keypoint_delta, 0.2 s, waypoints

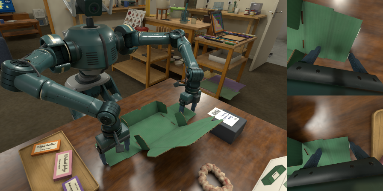R -95 545 425, 3 100 5, -78 5 -62, 91. L 237 544 690, -3 100 -6, 78 6 62, 90. Base. Camera 1314, 1 54 84, 100 -2 0

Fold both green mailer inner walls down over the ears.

R501484501501498500509502505 L499485499492501495499497501 B500500500
